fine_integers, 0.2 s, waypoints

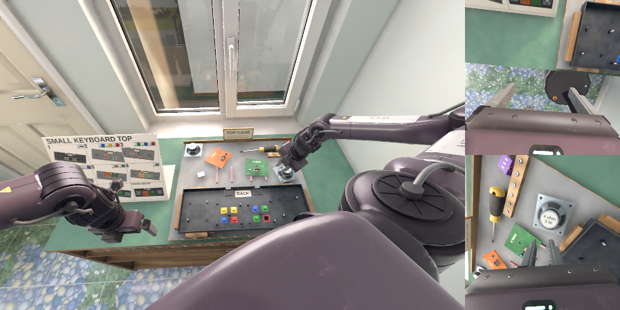R 370 -465 98, 25 9 -96, -97 -4 -26, 24. L 404 123 174, 0 0 -100, -50 -86 0, 110. Base. Head -33 51. Camera 118 -44 733, 52 -34 -78, -55 -84 0
36973,-46546,9771,-21017,19897,-1797,2382,40401,12322,17379,30330,-8165,-35,11000,0,0,0,-5798,8915

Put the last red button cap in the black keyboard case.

39785,-50952,9845,-23126,18336,-3160,2382,40414,12326,17378,30331,-8164,-36,11000,1,9,-1,-5798,8915
